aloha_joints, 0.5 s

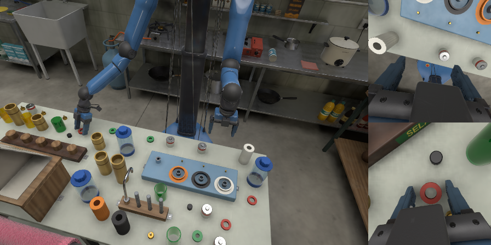R joints 43 23 41 10 -41 -21, 489 -567 18, 37 -20 -91, -47 -88 0, 62. L joints -2 20 89 0 -109 2, 549 197 225, 0 0 -100, 0 -100 0, 94. Torso joints 845. Base. Camera 1225 75 925, -71 -6 -70, -14 99 6
[-0.039, 0.342, 1.561, 0.000, -1.904, 0.039, 1.00, 0.757, 0.404, 0.722, 0.173, -0.709, -0.371, 0.66, 0.845, 0.000, 0.000, 0.000]

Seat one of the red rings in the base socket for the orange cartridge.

[-0.039, 0.343, 1.561, 0.000, -1.903, 0.039, 1.00, 0.759, 0.403, 0.725, 0.173, -0.712, -0.372, 0.34, 0.845, 0.000, 0.000, 0.000]
